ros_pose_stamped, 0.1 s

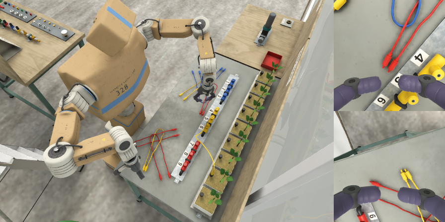R 356 -332 1040, 7 -1 -100, -94 34 -7, 18, tips 0 -18 130, 0 17 130. L 434 238 959, 0 0 -100, 77 63 0, 18, tips 0 18 130, 0 -17 130. Base. Camera 637 -525 2083, -27 45 -85, 86 52 0
right_pose: {position: {x: 0.3558, y: -0.3319, z: 1.0399}, orientation: {x: -0.572, y: 0.820, z: -0.022, w: 0.027}}
right_gripper: {position: 0.0179}
right_thumb: {thumb_x: 0.0000, thumb_y: -0.0177, thumb_z: 0.1300}
right_index: {index_x: 0.0000, index_y: 0.0168, index_z: 0.1305}
left_pose: {position: {x: 0.4341, y: 0.2384, z: 0.9594}, orientation: {x: -0.428, y: -0.904, z: 0.000, w: 0.000}}
left_gripper: {position: 0.0176}
left_thumb: {thumb_x: 0.0000, thumb_y: 0.0177, thumb_z: 0.1301}
left_index: {index_x: 0.0000, index_y: -0.0166, index_z: 0.1303}
base: {forward: 0.0000, left: 0.0000, turn_left: 0.000}

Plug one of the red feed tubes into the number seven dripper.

right_pose: {position: {x: 0.3560, y: -0.3319, z: 1.0398}, orientation: {x: -0.572, y: 0.819, z: -0.022, w: 0.027}}
right_gripper: {position: 0.0178}
right_thumb: {thumb_x: 0.0000, thumb_y: -0.0184, thumb_z: 0.1298}
right_index: {index_x: 0.0000, index_y: 0.0172, index_z: 0.1306}
left_pose: {position: {x: 0.4340, y: 0.2381, z: 0.9282}, orientation: {x: -0.428, y: -0.904, z: 0.000, w: 0.001}}
left_gripper: {position: 0.0179}
left_thumb: {thumb_x: 0.0000, thumb_y: 0.0174, thumb_z: 0.1302}
left_index: {index_x: 0.0000, index_y: -0.0167, index_z: 0.1303}
